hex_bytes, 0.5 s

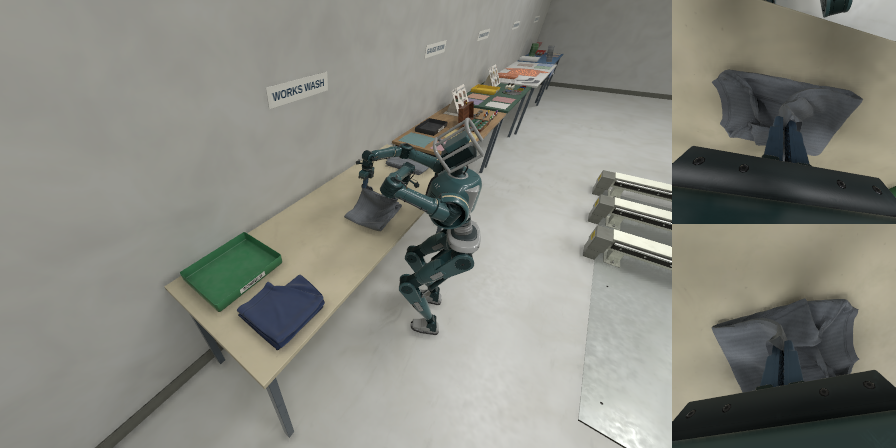R 174 941 1566, -3 100 4, 62 -1 78, 3. L 348 940 1438, -20 97 15, -61 -1 -79, 5. Base. Camera 1110, -1 62 78, 100 2 0

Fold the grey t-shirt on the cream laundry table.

8129988BF8D3800807FFF8136928B979D825816F93800800800
